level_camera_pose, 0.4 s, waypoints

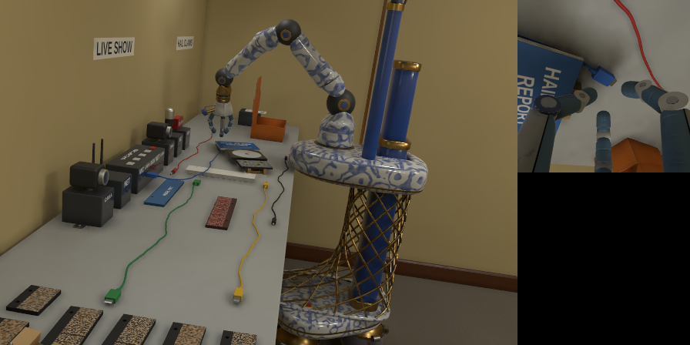R -110 446 2171, 2 95 30, -17 -29 94, 32, tips 0 -18 147, 28 16 147, -20 11 146. Base. Camera 508, 3 27 96, 99 -12 0
R472611793502595530483471594032t500500500i500500500m500500500 B500500500

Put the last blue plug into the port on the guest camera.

R472616794501598480481520596032
